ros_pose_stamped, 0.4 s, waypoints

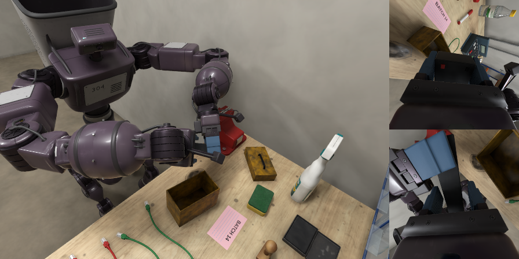R 770 -37 230, -20 67 -71, 48 -56 -67, 54. L 808 23 211, 61 -43 -66, 43 -52 74, 66. Camera 1049 -362 683, -48 58 -66, 73 68 7
right_pose: {position: {x: 0.7699, y: -0.0365, z: 0.2299}, orientation: {x: -0.884, y: -0.270, z: -0.002, w: 0.380}}
right_gripper: {position: 0.0540}
left_pose: {position: {x: 0.8083, y: 0.0226, z: 0.2114}, orientation: {x: 0.843, y: 0.347, z: 0.223, w: 0.345}}
left_gripper: {position: 0.0659}

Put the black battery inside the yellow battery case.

right_pose: {position: {x: 0.7690, y: -0.0354, z: 0.2287}, orientation: {x: -0.885, y: -0.272, z: -0.005, w: 0.378}}
right_gripper: {position: 0.0140}
left_pose: {position: {x: 0.8078, y: 0.0227, z: 0.2124}, orientation: {x: 0.843, y: 0.348, z: 0.221, w: 0.347}}
left_gripper: {position: 0.0559}
